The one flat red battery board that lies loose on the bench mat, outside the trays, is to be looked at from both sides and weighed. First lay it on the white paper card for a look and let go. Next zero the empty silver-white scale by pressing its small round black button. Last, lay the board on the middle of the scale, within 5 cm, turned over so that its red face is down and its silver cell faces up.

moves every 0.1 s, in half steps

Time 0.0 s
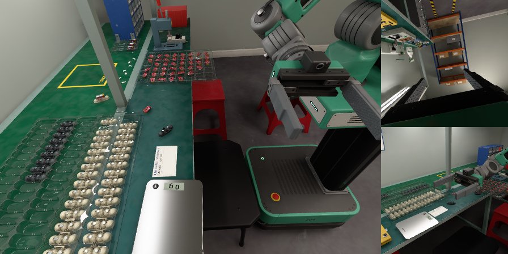C544 R547555294498507400600504498110e600498398

R500500500500500500460
R494504508502504506460
R483510519506508515460
R463520537514516529500
R445532557522524542460
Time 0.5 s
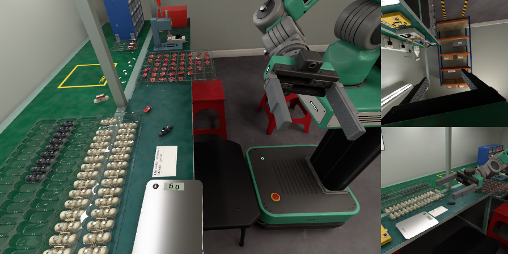C544 R542558300488513402598519491091e603496399

R431540573529530552460
R422546584537532558467
R414552592547530558500
R413552597552530554500
R409552600560528550500
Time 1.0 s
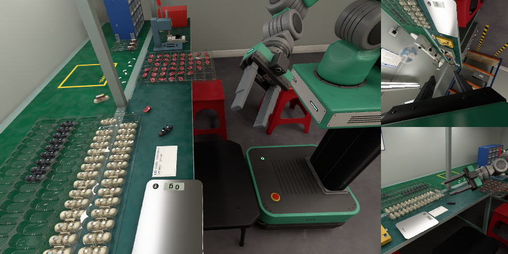C544 R521571323453532418572568486054e615494404

R410554604565524546500
R408554609569522539500
R408556611571518532500
R410554610573516523500
R412556609573512517500
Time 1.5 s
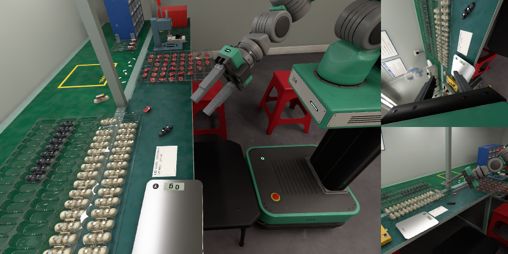C544 R498585351430554454548584526054e617493404

R414554609571508509500
R415554611571506501500
R416552610569504493500
R420554607565500486500
R420554607559496482500
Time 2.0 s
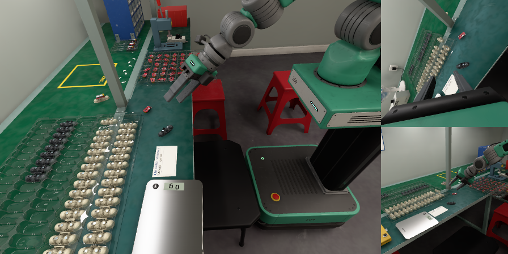C544 R476599379432573493550553568054e600496400

R420554607556494476500
R423554604548492472500
R423558602543490467500
R425562596535488468500
R428568584525488470500
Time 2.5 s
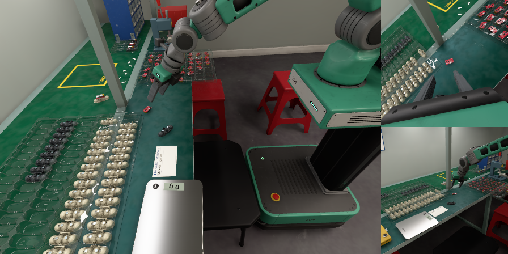C544 R457614405453587517551510586054e574510398

R438568569517492479500
R449566549509494487500
R463554531505496495500
R474540518
R484524509500500500500
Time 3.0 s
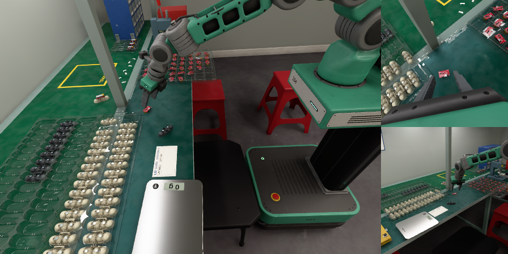C544 R446628415461590521548500588054e558529401

hold
hold
R499500498
hold
R498502501500500500496
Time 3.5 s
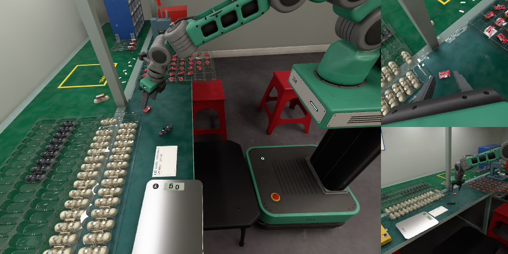C544 R446628415461590521548500588054e557530401

R496510501
R492520502
R488532503
R485534504501502502500
R487532506
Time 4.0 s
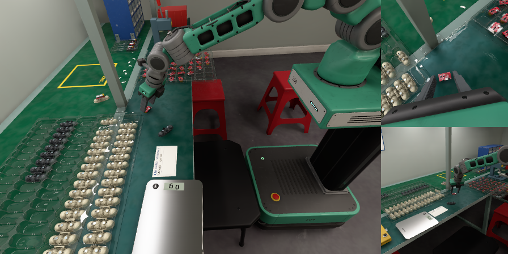C544 R443635416461590521549500587050e555536401

R491524505
R495520504500500500500
R494514502
R496506501
hold
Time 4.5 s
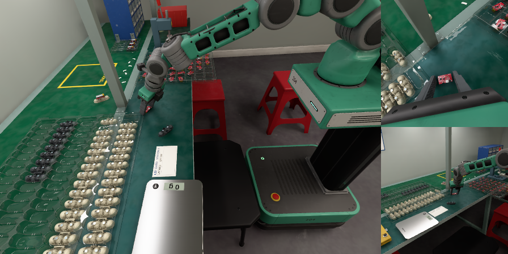C544 R442639417461590522549500587050e553541401

hold
R500500500500500500484
hold
hold
hold
hold
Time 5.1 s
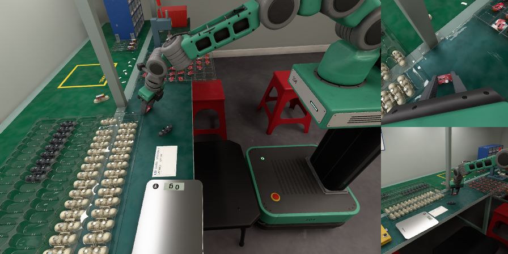C544 R442639417461590522549500587038e553541401

hold
hold
R500500500500500500495
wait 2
R503484497
R507466494500498500500
R515446479500494500500
R524438458500488500500
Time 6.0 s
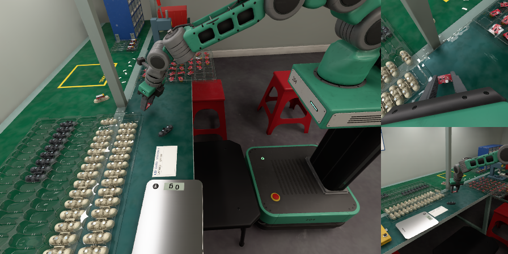C544 R444631414460589520546500589038e555535401

R536444428500476500500
R544460405499468498500
R547480392499462498500
R548494387499460498500
R549500385499460498500
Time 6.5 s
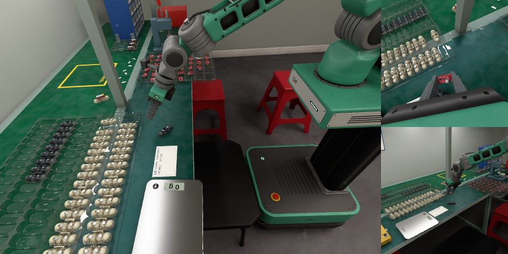C544 R455624388456589508517500599038e565519395

R548500383499460498500
R547500385499458498500
R548502387500458500500
R545512392498462501500
R537522402498466501500
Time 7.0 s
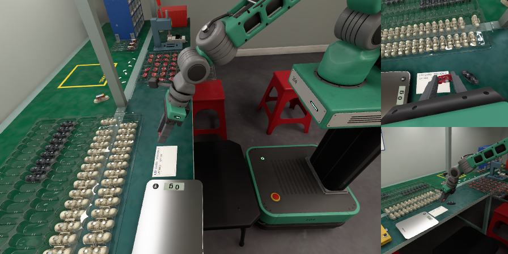C544 R467625359456589492481500598038e572514388

R526536428499474498500
R516544452499482498500
R503542474
R499532490
R497516497
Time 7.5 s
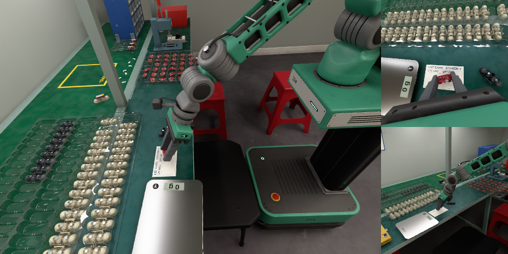C544 R470635349458590487471500596038e570519385

hold
hold
R501508502
R499516502
R498520501
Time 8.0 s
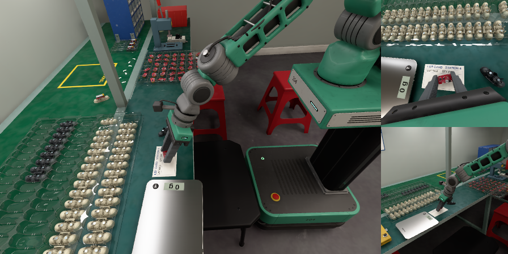C544 R470637350458590487471500596038e569521384

R498516499500500500515
hold
hold
hold
hold
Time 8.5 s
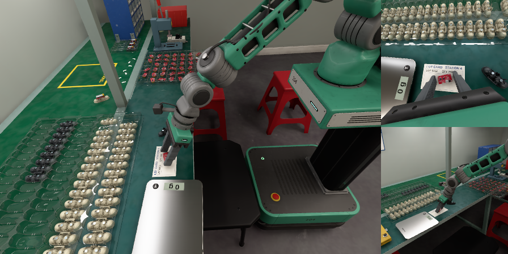C544 R469638349458590487471500596052e568522384

hold
hold
hold
R501486502
R502468499
R504446491500498500500
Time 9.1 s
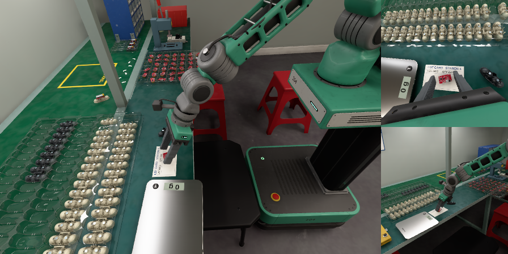C544 R470634349458590487471500596053e569520384

R501434475500496500460
R494442441500492500460
R484464413500488500460
R481488401500486500460
R481504408500488500460
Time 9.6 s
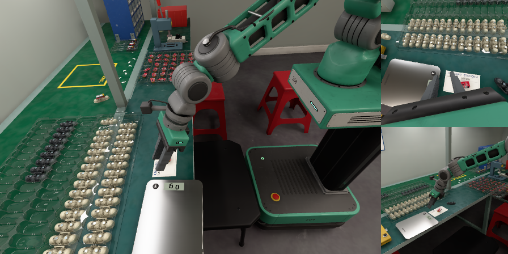C544 R467624331459590484462500593028e570519379

R482520428500490500467
R481532447
R486534471500496500500
R492526488
R497514497
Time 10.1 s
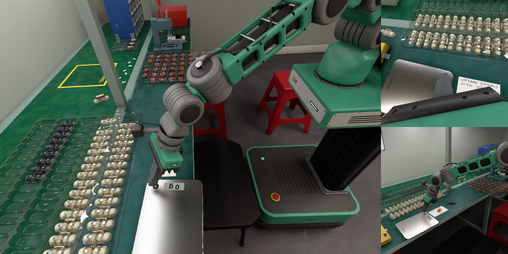C544 R464631321460590482459499591000e565530373

R498504501498500501500
hold
hold
hold
R500506500
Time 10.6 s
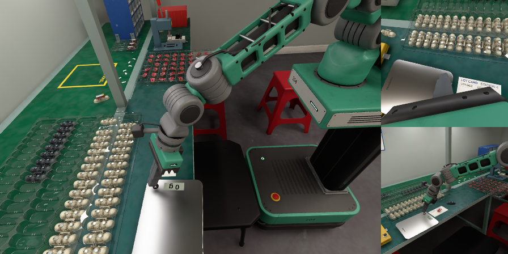C544 R463631321460590482459500591000e565530373

R499512498
R499516498
R500514500
R501510502
R501510502
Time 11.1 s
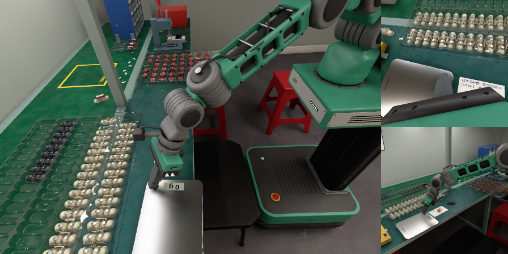C544 R463634321460590482459500591000e564532373

R501512502
hold
hold
R503494503
R508478506501500502540
R516458520494502514540
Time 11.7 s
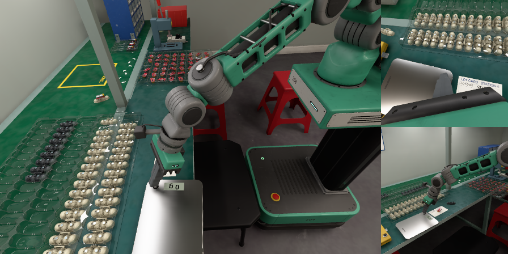C544 R464632322458589481459500591000e565530373

R520448536487504528540
R528468555482508540540
R529498560480508549540
R530514564480508553536
R529512567478508556500
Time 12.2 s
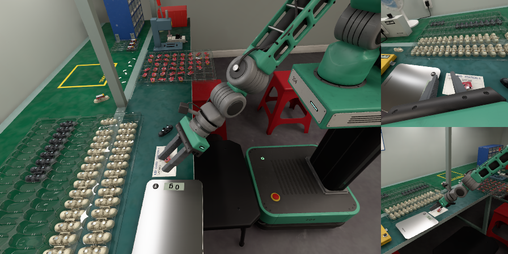C544 R471627336426562472465500594041e578517382

R529514567480508555500
R528514563481508553500
R525510551484508546500
R522508542488506539500
R517506531491504527500
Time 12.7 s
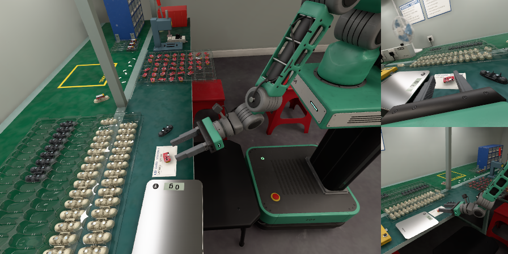C544 R478630350407524471470500595054e578528382

R510504520495502518500
R503502512497502511500
hold
hold
R498500501
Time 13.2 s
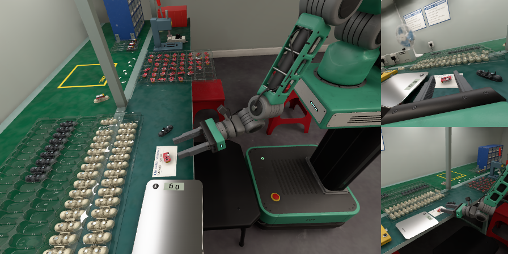C544 R479630352406517471471500596054e577534381

hold
R494506500500500500496
R484516496
R475524492
R471528492
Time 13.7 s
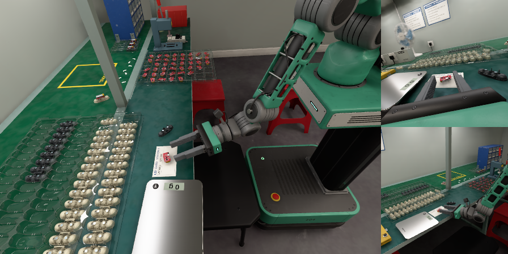C544 R475634351406517472471500596050e575537381

R473524493
R479518493
R486510495
Re512512507
Re516506506
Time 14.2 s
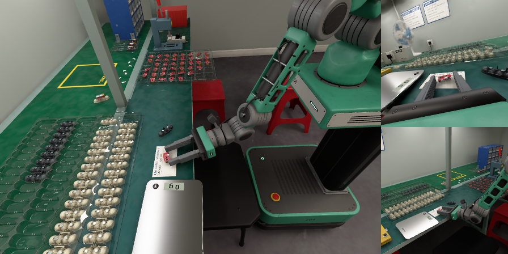C544 R471637350406517472471500596050e573542381

hold
R500500500500500500484
hold
hold
hold
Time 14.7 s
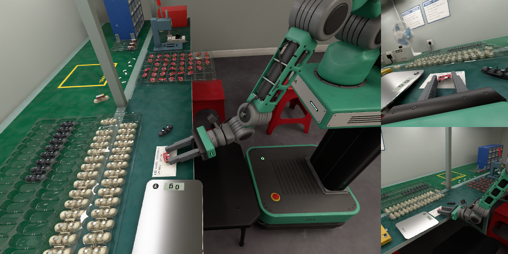C544 R471637350406517472471500596038e574542381

hold
R500500500500500500495
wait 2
R502486499508498498500
R502468499517496495500
R505444495535492492500
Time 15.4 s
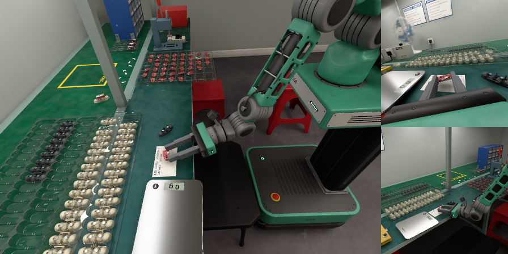C544 R472633350407522472469492595037e574537382

R507434488551486490500
R509438473565478494500
R510456460573472501500
R506474448578468505500
R505486445577466510500
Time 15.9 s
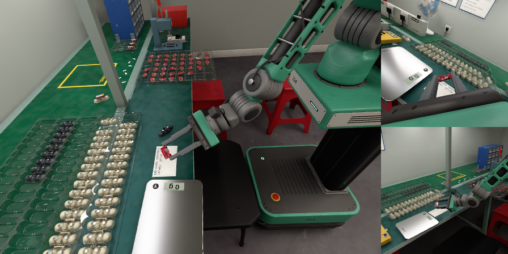C544 R474621341413540471451441564037e582519383

R505496443576464512500
R506498440574462513500
R506498438572460513500
R506498440572458513500
R506500440570458514500
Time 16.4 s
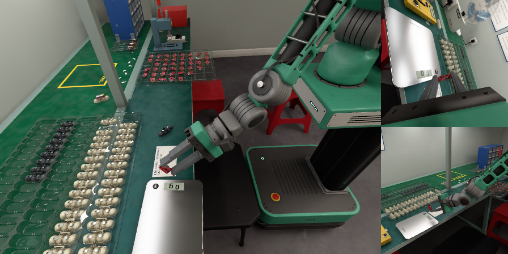C544 R475621325418549471450414495037e583517377

R506500440570456514500
R507500442568454512500
R507498442568452512500
R507498442568450514500
R506498440566450515500
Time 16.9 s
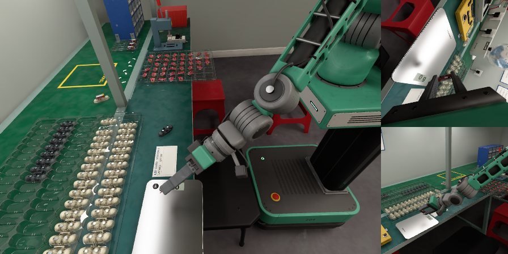C544 R477621310424558471477434429037e583517370

R507500442564448513500
R507504444564448513500
R506512453560448513500
R505522459558450513500
R503528472547456512500
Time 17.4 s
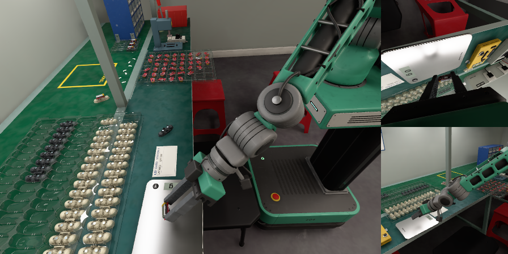C544 R478624297430566471522481404037e582521364

R503532481538464508500
R502530491526474505500
R501524496518482505500
R500514500509490504500
R502506499
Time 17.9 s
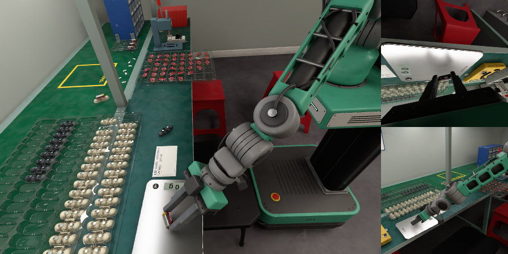C544 R479630295433568471539500408037e580525361

hold
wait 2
R499508502
R501516502
R500518500
R500516500500500500519
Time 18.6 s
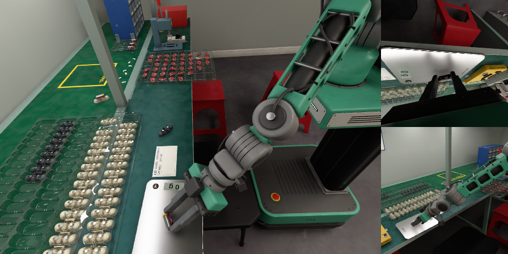C544 R479632295433568471539500408037e579527361

hold
hold
hold
hold
hold
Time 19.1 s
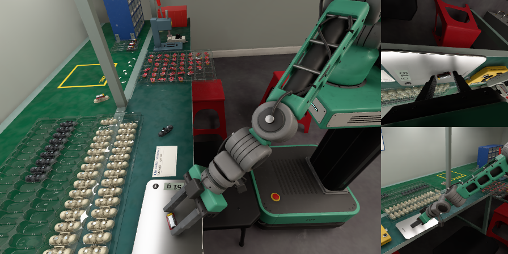C544 R479634295433568471539500408054e579528361

hold
hold
hold
hold
R505488503
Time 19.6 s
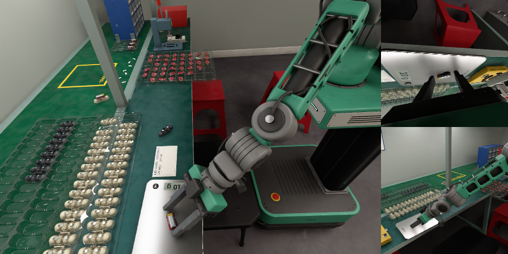C544 R479634295433568471539500408056e579528361

R510474506500500500524
R521456509
R533444514
R551440521
R564442528
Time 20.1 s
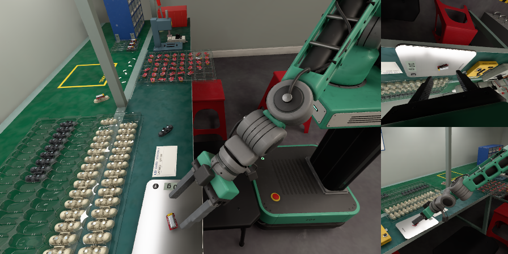C544 R486622298433568471539500408073e585516365

R568446529
R564454528
R554462524
R545470521
R531478514
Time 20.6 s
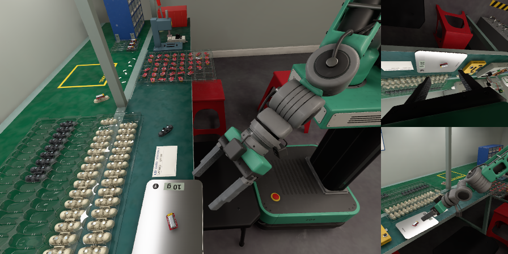C544 R501611305433568471539500408080e597503373

R521484509
hold
hold
R500500500
hold
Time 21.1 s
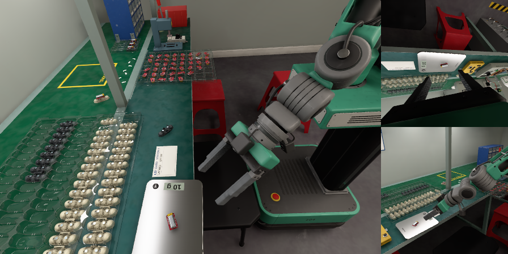C544 R504609306433568471539500408080e599501375

hold
hold
hold
hold
hold
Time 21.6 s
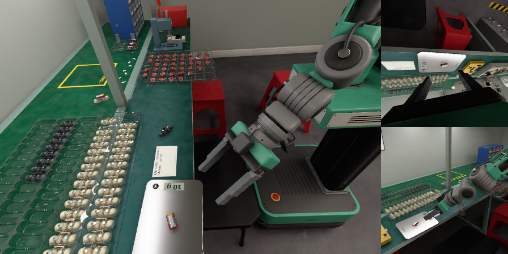C544 R504609306433568471539500408080e599501375

done
